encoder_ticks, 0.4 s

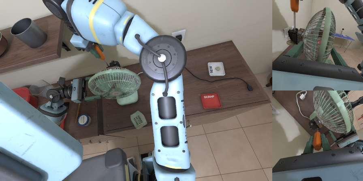R joints 143 18 -102 64 116 -101 -14, 565 -138 406, 1 -1 -100, -86 51 -2, 25. L joints 68 17 -40 95 -70 58 -53, 479 -63 281, -13 -99 -7, -99 13 0, 93. Torso joints 443. Base. Camera 170 -266 786, 42 6 -91, -26 -95 -18
3677,2258,891,2777,3368,896,1889,25,2822,2245,1591,3134,1249,2713,1441,93,443,0,0,2048

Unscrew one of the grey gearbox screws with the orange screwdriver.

3639,2263,951,2778,3319,868,1292,0,2824,2244,1591,3132,1248,2713,1441,92,442,0,0,2048
